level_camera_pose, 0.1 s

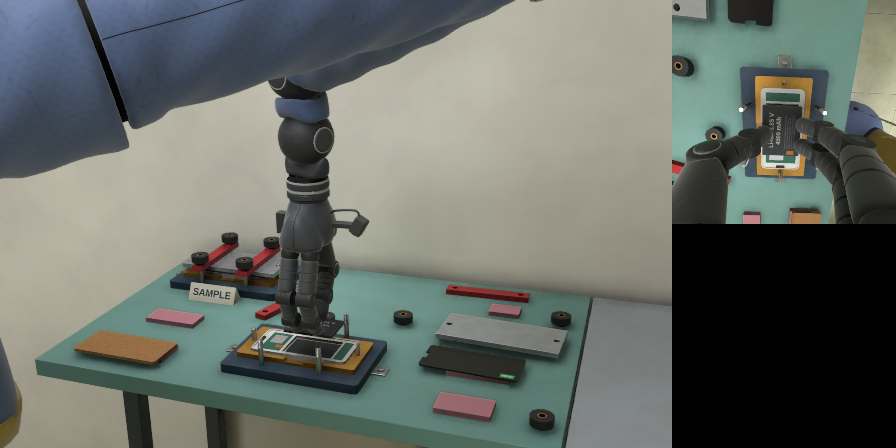R -45 496 1099, 1 100 0, -37 0 -93, 30, tips 0 -28 177, 15 25 179, -15 25 179. Base. Camera 1376, -1 31 95, 100 2 0
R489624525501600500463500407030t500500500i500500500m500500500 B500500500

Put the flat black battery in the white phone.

R488628524500600499463499407015t500507498i500495498m500495499
